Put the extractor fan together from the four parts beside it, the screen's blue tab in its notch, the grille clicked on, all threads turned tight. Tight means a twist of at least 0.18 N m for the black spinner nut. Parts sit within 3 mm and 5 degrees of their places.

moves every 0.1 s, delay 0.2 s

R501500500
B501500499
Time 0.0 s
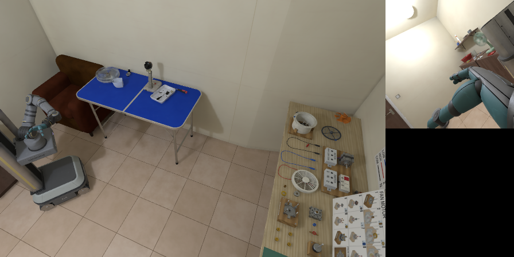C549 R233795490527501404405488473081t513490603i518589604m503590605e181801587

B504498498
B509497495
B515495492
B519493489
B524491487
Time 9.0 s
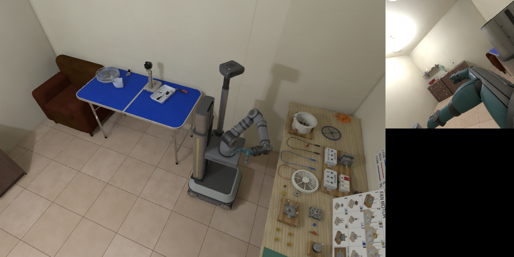C549 R578795452441501419419488558081t513490603i518589604m503590605e619801550

B519562501
B518557501
B516553501
B515547501
B513541501
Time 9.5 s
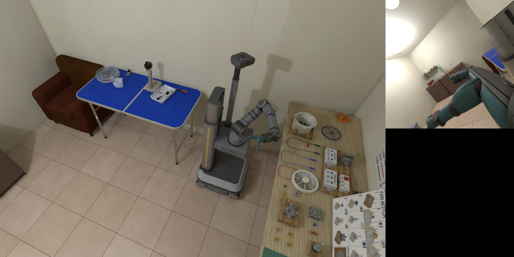C549 R600795479442501419419488558081t513490603i518589604m503590605e641801577

B511535501
B509528500
B506521500
B504513500
hold
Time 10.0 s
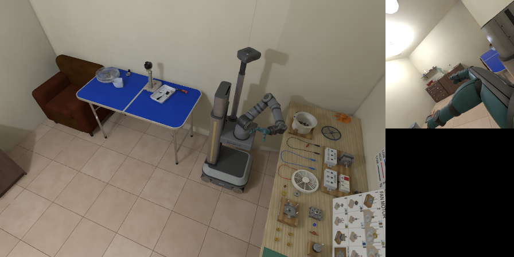C549 R612795495442501419419488558081t513490603i518589604m503590605e655801595

hold
hold
hold
hold
hold
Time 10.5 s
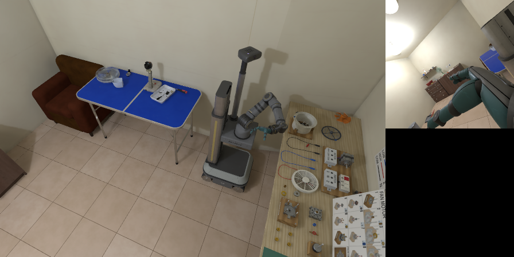C549 R614795496442501419419488558081t513490603i518589604m503590605e657801597

R500498499
R500492499e500492500
R500483499e500483500
R500474499e500475500
R500470499e499472500
R500470500e499473500
R500475500e500475500
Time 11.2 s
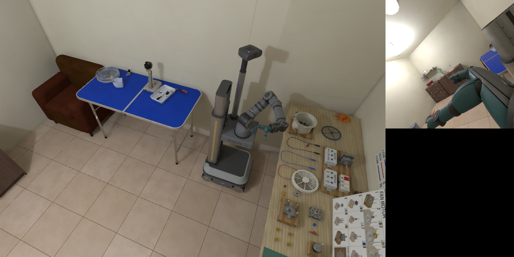C549 R614790496442501419419488558081t513490603i518589604m503590605e657797597

R500483500e501479500
hold
R500497499
hold
hold
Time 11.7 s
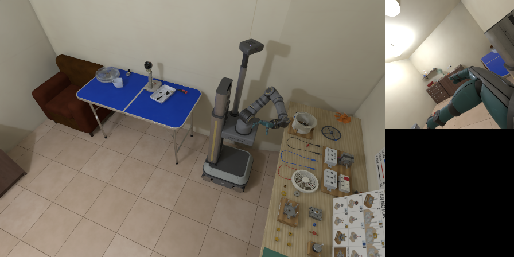C549 R614780496442501419419488558081t513490603i518589604m503590605e657786597

hold
Ri498500500m500490501
Ri497500500m500463490
Ri496500500m501450470
Ri497500500m502462462
Ri498500500m502482469
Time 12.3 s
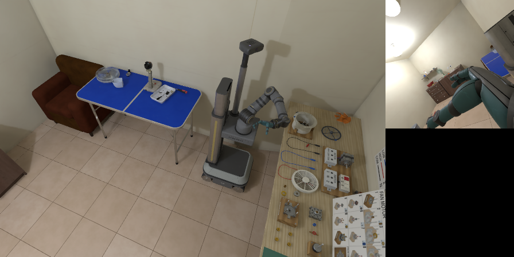C549 R614780496442501419419488558075t513490603i516589604m503565602e657786597

hold
Rm500498494
Rm500499496
R501500499m500500497
R504498497501497501500
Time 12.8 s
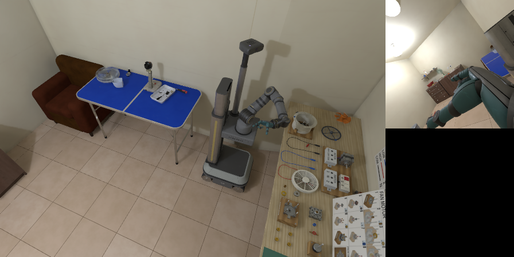C549 R614780496442501419419488558061t513489603i513589604m505537565e657786597

R509493492502492502500
R517487487503485503500
R527481482504479505500
R538476479505472507500e476487516
R549473477507466509500e469484517
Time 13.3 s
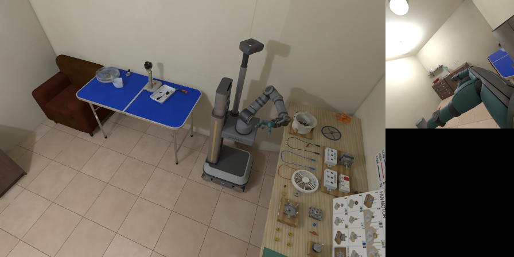C549 R618777493451502413413485548061t513489603i513589604m505537562e655785599

R560472478508460512500e462482517
R572472481508456516500e458482515
R583474488508452519500e454482511
R592479497508449523500e452481506
R597487508508447526500e451482500
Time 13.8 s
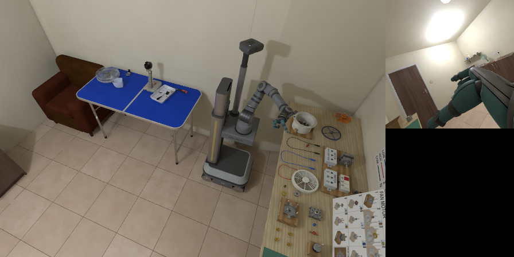C549 R644766484504509400406466493061t513489603i513589604m505537562e642779606

R600497520506446529500e452483492
R600508532505445531500e455484485
R596518544503445533500e460485479
R588528555501446534500e467487475
R577538563499448534500e473488472
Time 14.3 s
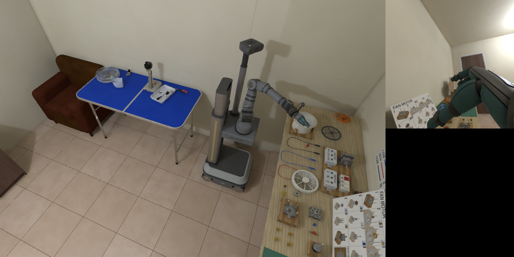C549 R689764492566534433460440431061t513489603i513589604m505537562e621771604

R564545568498451533500
R551548569497454532500
R538549567497457529500e492493472
R526547561496461527500e496494475
R516543554496466523500e499496477
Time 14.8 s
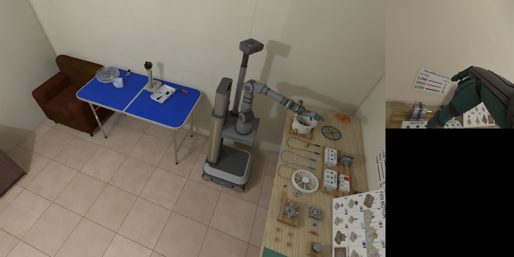C549 R718782522570570485546440434061t513489603i513589604m505537562e610766592

R508537544496472519500e501497483
R504529533497479515500e502498487
R501520522498486510500
R500511511499492506500
R500505504
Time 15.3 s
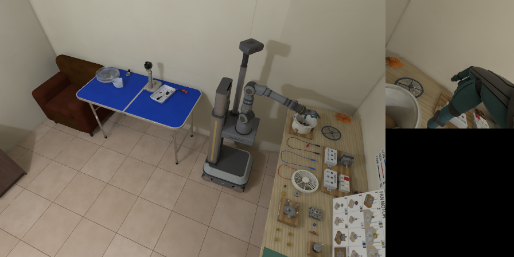C549 R723800544547588507584457467061t513489603i513589604m505537562e609764584

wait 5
R500499499
hold
R501499498
hold
hold
hold
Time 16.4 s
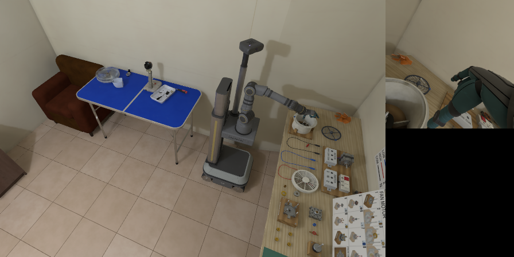C549 R723802546544590508587460471061t513489603i513589604m505537562e610764582

R500500500 B501500500
B507504500
B518510500
B532518500
B543524500
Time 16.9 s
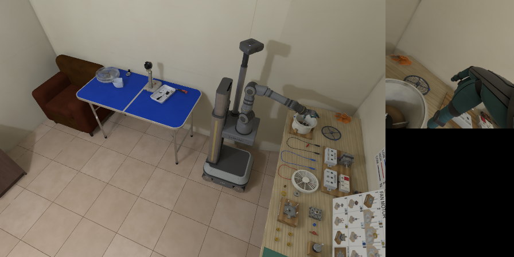C549 R724801546544589508587460471061t513489603i513589604m505537562e611764582

B549528499
B552529499
B551528500
B546526500
B537521500
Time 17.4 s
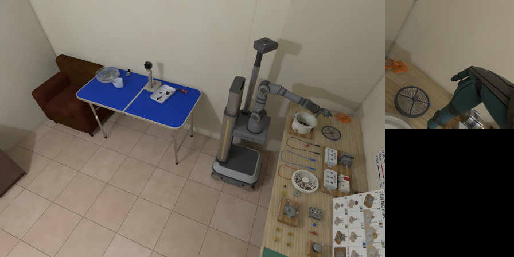C549 R752802550544590508587460471061t513489603i513589604m505537562e636764586

B526514500
B513507500
hold
hold
hold
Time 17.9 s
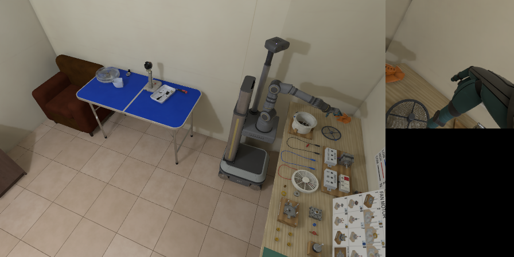C549 R769802552543590508587460471061t513489603i513589604m505537562e655764589

hold
hold
R502499499501500500500
R505498498504501500500
R512497496509502499500
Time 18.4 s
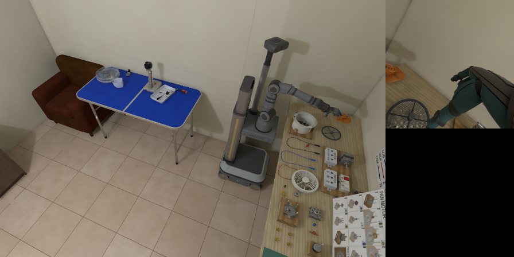C549 R768802552544590508587460471061t513489603i513589604m505537562e655764589

R520497494515503499500
R529499492521504500500
R537504491524506502500
R545512491526508504500e542507469
R552521494526510506500e552512476
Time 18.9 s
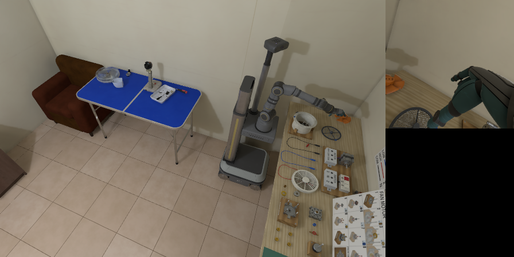C549 R776801551544586524586467461061t513489603i513589604m505537562e660764583

R559532502523512510500e563519487
R564542511519513512500e569526498
R561545522513513513500e566531511
R558544534507512512500e561535523
R554541547501511510500e554538533
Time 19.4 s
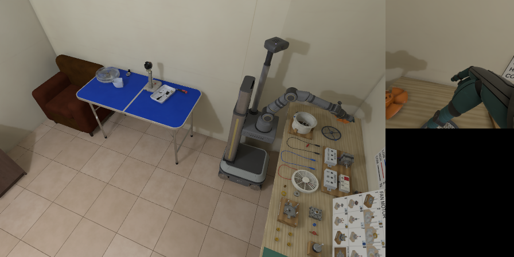C549 R799812552539580546580496440061t513489603i513589604m505537562e684770574

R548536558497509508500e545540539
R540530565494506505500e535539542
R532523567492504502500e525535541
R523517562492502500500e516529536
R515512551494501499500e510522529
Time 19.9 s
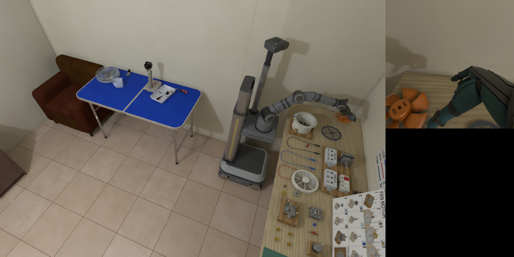C549 R821829575533585541571506430061t513489603i513589604m505537562e707786587

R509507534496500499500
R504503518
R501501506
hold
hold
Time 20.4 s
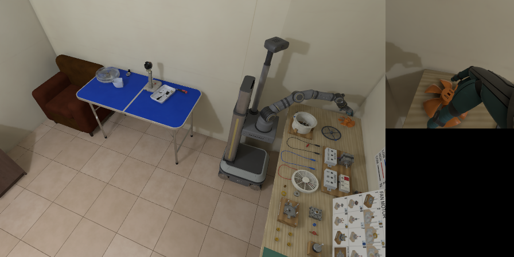C549 R826833593534588534570500429061t513489603i513589604m505537562e711796599

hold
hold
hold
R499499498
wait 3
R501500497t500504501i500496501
